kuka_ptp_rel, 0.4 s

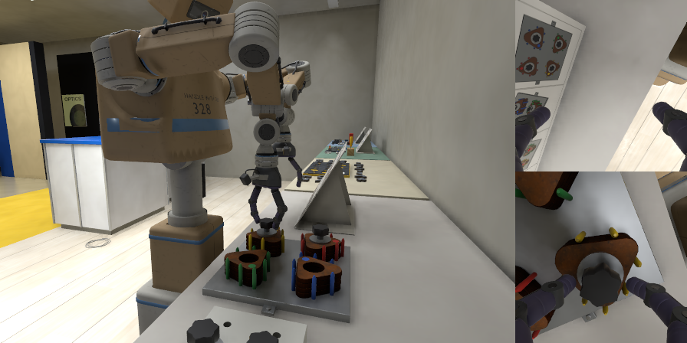R joints 99 2 -121 110 -58 -2 45, 294 -95 93, 0 0 -100, -87 50 0, 49, tips 0 -33 146, 0 33 147. L joints 105 21 -118 129 -64 -3 -143, 277 185 135, 0 0 -100, -92 -40 0, 102, tips 0 60 146, 0 -59 147. Torso joints 620. Base. Camera 484 -810 352, -28 94 -17, 96 29 0

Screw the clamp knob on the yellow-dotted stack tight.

R: PTP_REL {A1 4.21, A2 -2.53, A3 -5.29, A4 0.64, A5 6.82, A6 2.18, A7 -45.95}
R: GRIP(49.3)
L: PTP_REL {A1 0.18, A2 0.04, A3 0.11, A4 0.11, A5 -0.06, A6 0.19, A7 0.09}
SET_torso({t1 -1.1})
